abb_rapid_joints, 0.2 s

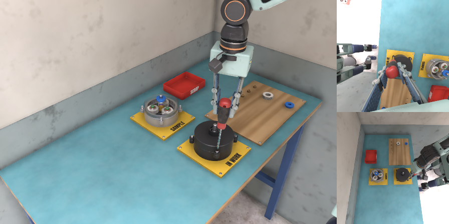R joints -7 14 12 109 -3 57 -90, 439 136 1093, 0 0 -100, 93 37 0, 32. Torso joints 417. Base. Camera 83 720 1583, 56 -57 -60, -72 -70 -1
MoveAbsJ [-7.4,13.8,12.5,109.3,-3.5,57.2,-90.4], vmax, fine, tool0;
g_MoveTo 31.9;
Set_torso [416.7];
Set_base [0.0,0.0,0.0];

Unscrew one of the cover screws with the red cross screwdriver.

MoveAbsJ [-3.6,14.3,16.7,109.2,-4.7,57.0,-118.1], vmax, fine, tool0;
g_MoveTo 0.2;
